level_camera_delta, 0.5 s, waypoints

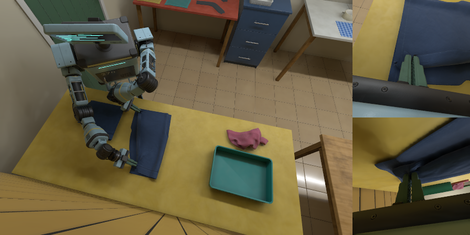R -237 1084 241, 71 69 -17, 24 0 97, 4. L -255 1083 636, 71 68 -17, -24 0 -97, 3. Base. Camera 1126, 2 88 47, 100 -3 0

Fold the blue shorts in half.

R501500499500500500513 L500500502500500500513 B500500500
